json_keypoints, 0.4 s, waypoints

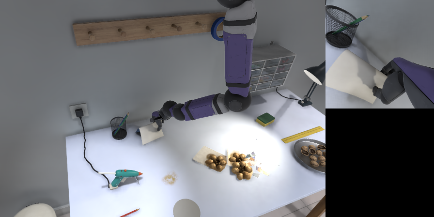R 251 -136 45, -2 2 -100, 64 -76 -3, 20, tips 15 30 122, 21 65 123, 4 65 123, -13 63 120, -28 64 108. Base. Camera 10 738 904, 19 -76 -63, -96 -27 4
{"arm": {"points": [253.1, -138.4, 165.1, 238.0, -120.9, 45.7, 263.8, -151.6, 44.6], "thumb": [14.7, 29.9, 121.5], "index": [21.4, 65.0, 123.0], "middle": [4.3, 65.0, 122.5], "ring": [-12.7, 63.3, 120.0], "little": [-27.6, 63.6, 108.1]}, "base": [0.0, 0.0, 0.000]}

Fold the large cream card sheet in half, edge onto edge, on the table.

{"arm": {"points": [253.1, -138.4, 164.6, 235.8, -118.3, 45.2, 266.1, -154.2, 44.0], "thumb": [15.1, 24.6, 122.1], "index": [20.5, 70.8, 122.5], "middle": [4.3, 68.8, 122.6], "ring": [-12.7, 68.9, 119.9], "little": [-27.2, 71.3, 108.1]}, "base": [-0.1, -0.1, 0.000]}
